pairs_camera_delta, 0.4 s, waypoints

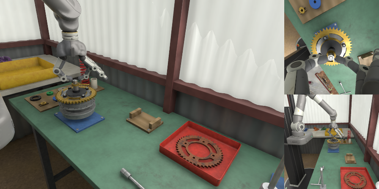R -291 -62 811, -5 90 43, 93 -12 36, 21, tips 0 -23 158, 30 125 157, 0 21 161, -30 124 157. Base. Camera 1243, 5 -90 -44

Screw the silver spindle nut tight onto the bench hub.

position x=+0 y=+0 z=+0 rotation rx=+2.2 ry=-43.8 rz=-21.3 grip=+1 thumb thumb_x=+0 thumb_y=-1 thumb_z=+1 index index_x=+0 index_y=+0 index_z=+1 middle middle_x=+0 middle_y=+0 middle_z=+0 ring ring_x=+0 ring_y=+0 ring_z=+0 | base forward=+0 left=+0 turn_left=+0.0
